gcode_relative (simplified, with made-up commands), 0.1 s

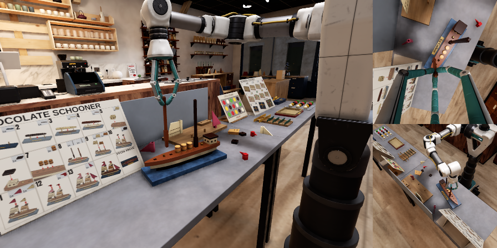R 498 112 264, -1 0 -100, -97 23 1, 5, tips 0 -7 199, 8 5 199, -8 5 199. Base. Camera -13 535 386, 66 -69 -30, -73 -68 -3

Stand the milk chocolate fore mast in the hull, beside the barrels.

G91 G1 X-4.2 Y1.0 Z-3.6 A0.1 B0.1 C0.3 S0.0
